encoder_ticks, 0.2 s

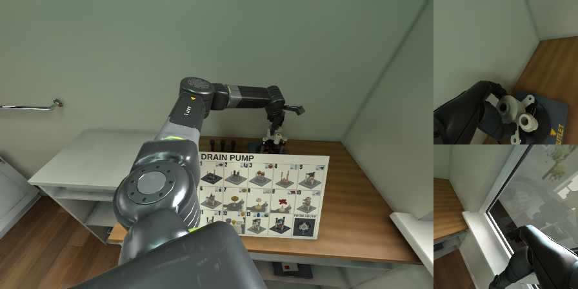R joints 107 49 -66 108 -100 103 -125, 443 -211 1308, 0 0 -100, 100 0 0, 96, tips 15 -12 123, 21 106 124, 4 106 125, -13 107 122, -28 104 102. L joints 92 66 -106 69 70 -49 46, 557 563 1007, 0 0 -100, -86 -51 0, 54, tips 15 -14 124, 24 -83 125, 6 -82 125, -10 -43 56, -22 -42 51. Torso joints 386. Base. Head 65 41. Camera 28 78 1486, 32 69 -65, 91 -42 0
3268,2606,1303,3277,914,3215,627,96,15,-12,123,21,106,124,4,106,125,-13,107,122,-28,104,102,3099,2796,843,2833,2842,1496,2568,54,15,-14,124,24,-83,125,6,-82,125,-10,-43,56,-22,-42,51,386,0,0,2048,2789,2512

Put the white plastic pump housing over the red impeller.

3268,2606,1303,3278,914,3215,628,96,15,-12,123,21,106,124,4,106,125,-13,107,122,-28,104,102,3094,2802,842,2841,2834,1503,2583,40,16,-32,121,23,-73,125,6,-71,123,-10,-42,57,-22,-42,51,386,0,0,2048,2788,2512
